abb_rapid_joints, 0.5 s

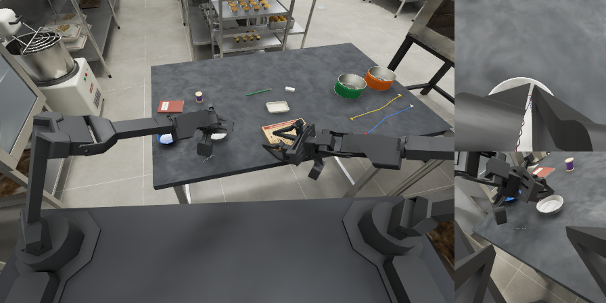R joints 53 -20 142 -31 -7 -143, 284 -151 154, 49 76 -43, 80 -59 -12, 66. L joints 57 35 77 -42 42 -114, 462 11 51, 65 -19 -74, -29 -96 -1, 3. Camera -132 -3 640, 62 -3 -79, -4 -100 0
T_ROB_R: MoveAbsJ [52.9,-20.2,142.3,-31.4,-7.5,-142.9], vmax, fine, tool0;
T_ROB_R: g_MoveTo 66.0;
T_ROB_L: MoveAbsJ [57.4,35.0,76.7,-41.9,41.8,-114.0], vmax, fine, tool0;
T_ROB_L: g_MoveTo 3.3;

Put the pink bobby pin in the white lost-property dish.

T_ROB_L: MoveAbsJ [57.4,36.0,76.6,-42.4,40.4,-113.2], vmax, fine, tool0;
T_ROB_L: g_MoveTo 1.8;
